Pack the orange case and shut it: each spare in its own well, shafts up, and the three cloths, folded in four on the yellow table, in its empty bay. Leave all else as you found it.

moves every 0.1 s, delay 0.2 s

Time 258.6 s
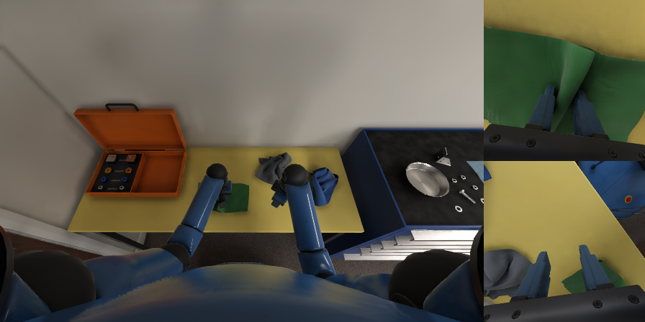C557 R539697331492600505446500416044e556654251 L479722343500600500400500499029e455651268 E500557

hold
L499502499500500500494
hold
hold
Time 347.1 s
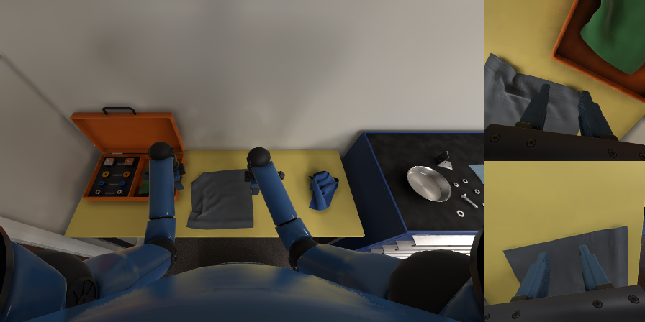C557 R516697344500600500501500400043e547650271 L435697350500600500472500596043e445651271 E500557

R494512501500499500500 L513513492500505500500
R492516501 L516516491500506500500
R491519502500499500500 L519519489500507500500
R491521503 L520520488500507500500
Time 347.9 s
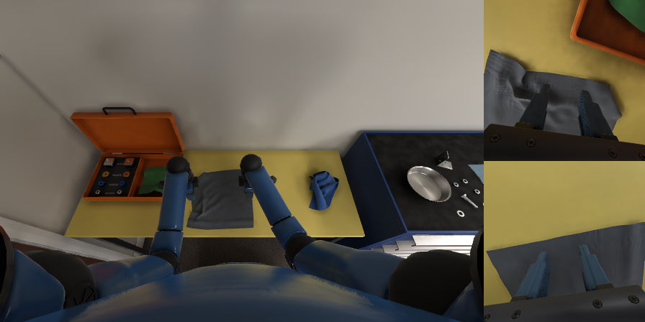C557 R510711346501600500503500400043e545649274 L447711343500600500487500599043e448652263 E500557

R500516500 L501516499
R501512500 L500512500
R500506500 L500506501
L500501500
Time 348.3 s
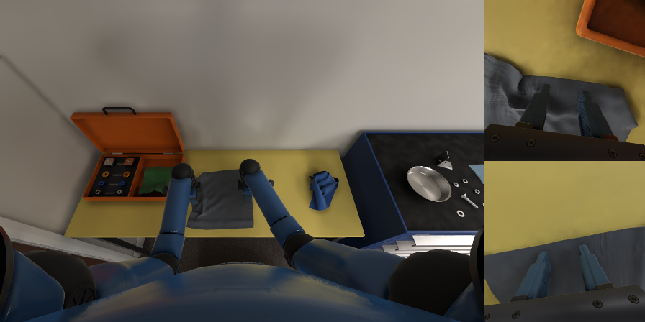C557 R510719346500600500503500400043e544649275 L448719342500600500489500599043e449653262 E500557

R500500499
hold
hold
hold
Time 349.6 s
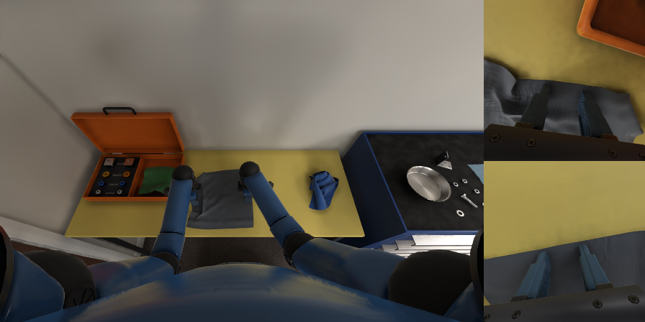C557 R509722346500600500503500400043e543649276 L448722342500600501489499599043e448652263 E500557

hold
hold
hold
hold
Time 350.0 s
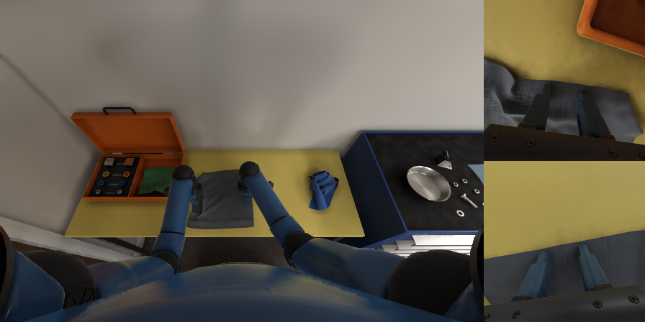C557 R509722346500600500503500400042e543649276 L448722342500600501489499599042e448652263 E500557

hold
R500503500500500500494 L500503499500500500494
hold
hold
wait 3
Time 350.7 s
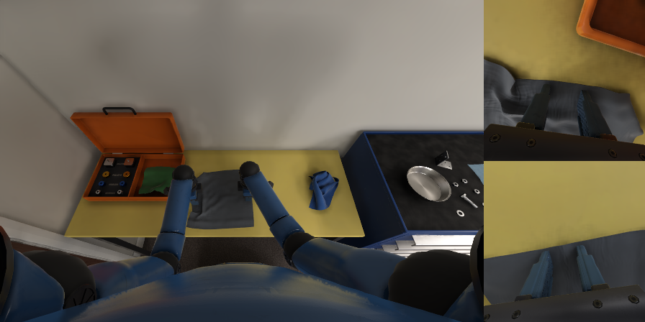C557 R509722346500600500503500400037e543649276 L448722342500600501489499599041e449652263 E500557

R501503500500500500495 L500503500500500499495
hold
L500503500500500500500
hold
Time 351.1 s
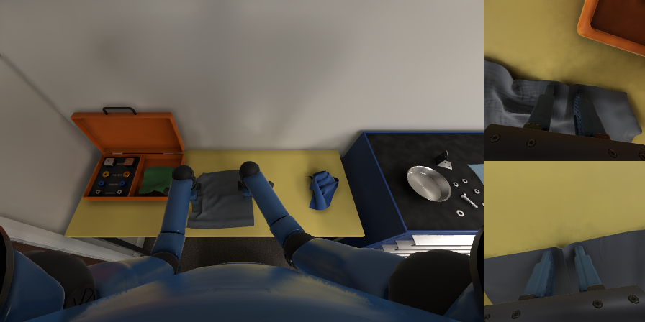C557 R509722346500600500503500400031e543649276 L448722342500600500489500599031e448652263 E500557

R500503500500500500495 L500503500500500500495
hold
hold
hold
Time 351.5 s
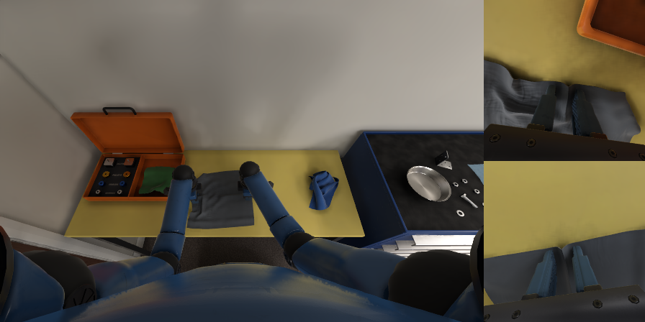C557 R509722346500600500503500400026e543649276 L448722342500600500489500599026e449652263 E500557

R500503500500500500495 L500503500500500500495
hold
hold
hold
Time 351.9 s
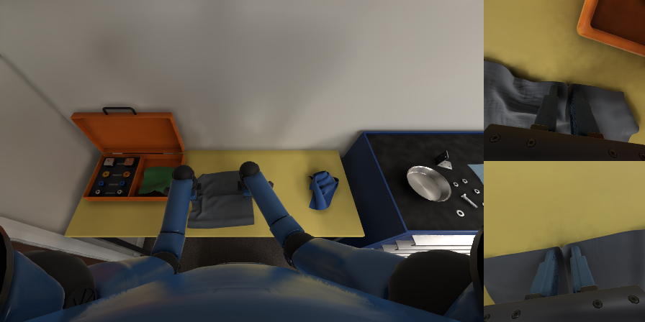C557 R509722346500600501503501400022e543649276 L448722342500600500489500599022e449652263 E500557

R501503500499500500494 L500503500500500500494
hold
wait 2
R500503500500500500496 L500502500500500499496
hold
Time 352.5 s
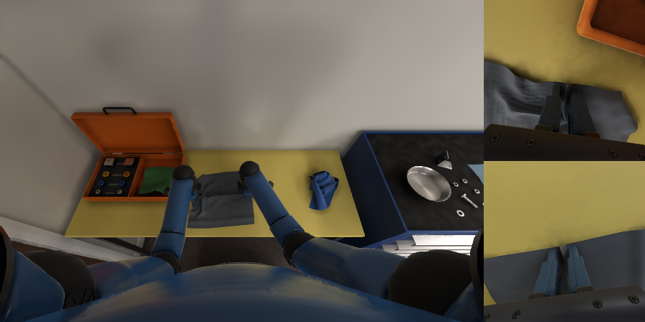C557 R510722346500600500503500400016e543649276 L448722342500600500489499599016e449652263 E500557

hold
hold
R500503500500500500494 L500503500500500500494
R500503500500500500494 L500503500500500500494
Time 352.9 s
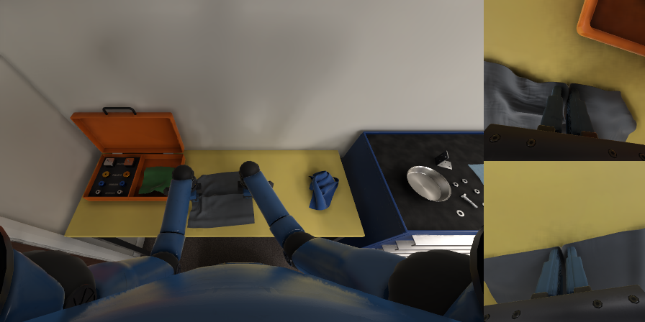C557 R509722346500600500503500400012e543649276 L448722342500600501489499599012e448652263 E500557

hold
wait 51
R501497500 L499497500
R501491500 L499491501
R500483501 L499483502500500500495
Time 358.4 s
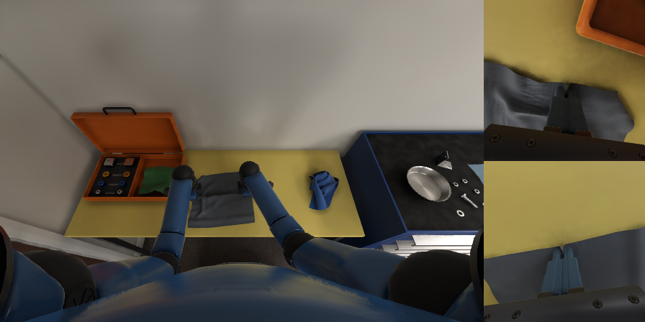C557 R509722346500600500503500400003e543649276 L448722343500600501489499599003e448652263 E500557

R500478501 L499478503
R501474502 L499474505
R501472505501500500500 L499472508501501500500
R500473509503500500500 L498473511503502500500
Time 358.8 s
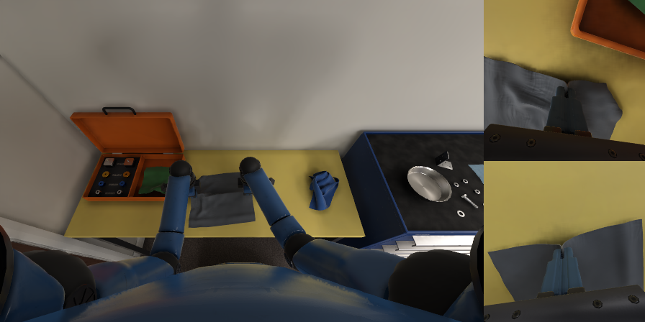C557 R510714346500600500503500400003e544649274 L448714343500600501489499599002e449652263 E500557

R500474512504500500500 L498474514504502500500
R500473514505501500500 L499473515504502501500
R500473514505501500500 L499473516505503501500
R500474514505500500500 L499474516505503500500
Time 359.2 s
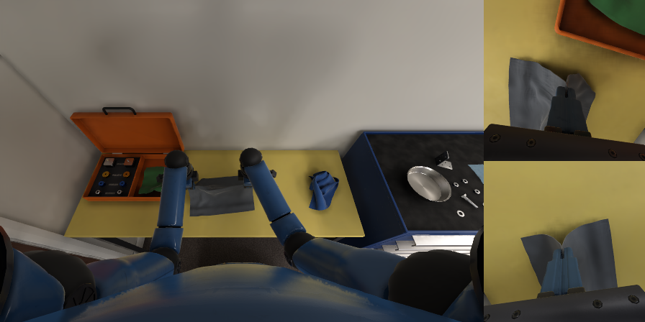C557 R510701351500600505503505400003e544649275 L447701349500600505491495599002e448652265 E500557

R500474514505500500500 L499474516505502500500
R500474513504501500500 L499474515505502500500
R500474514504501500500 L499474516505503500500
R500478512504500500500 L499477514504502500500
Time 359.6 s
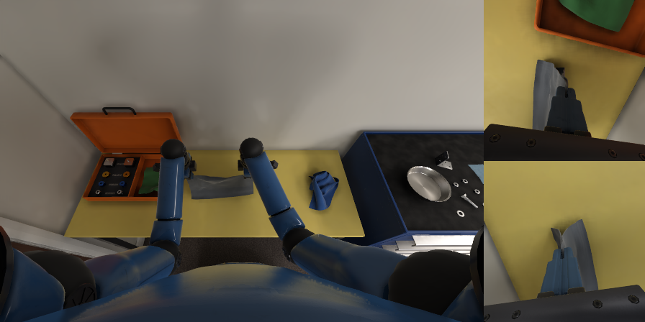C557 R510691356500599512502512401003e543648278 L447691355500599512495488599002e448651270 E500557

R500481510504500500500 L499481511503502501500
R500485508503500500500 L499486508503501501500
R500490505502500500500 L500490506502501500500
R500495502 L500494503
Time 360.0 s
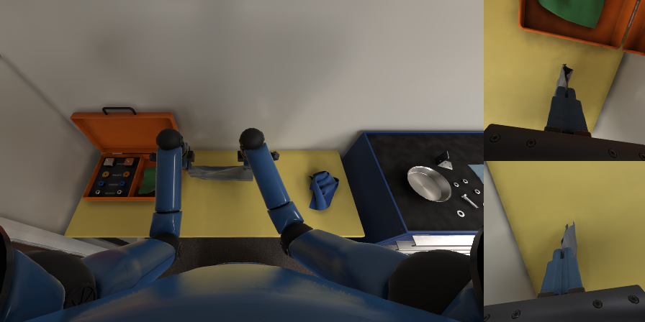C557 R510680362500598519501519402003e542646281 L446680361500598518499482598002e448650275 E500557

hold
L500500500501500500500
hold
hold
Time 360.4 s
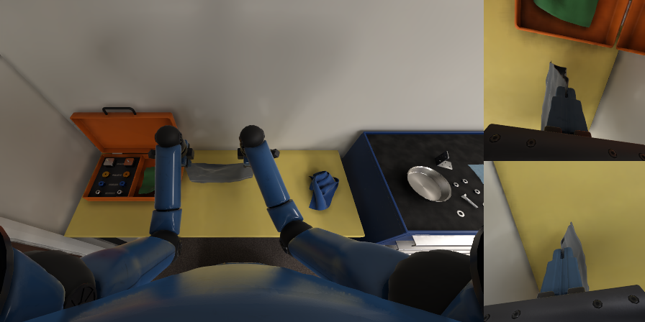C557 R510678363500598520501520402003e541646282 L446678362500598520499480598002e448649276 E500557

hold
hold
hold
hold
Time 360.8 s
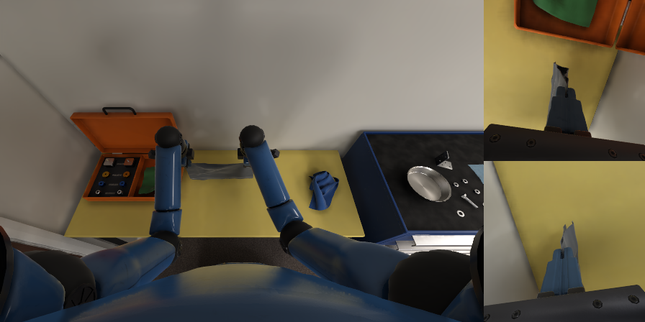C557 R510678363500598520502520402003e541646282 L446678363500598520499480598002e448649276 E500557

hold
hold
hold
hold
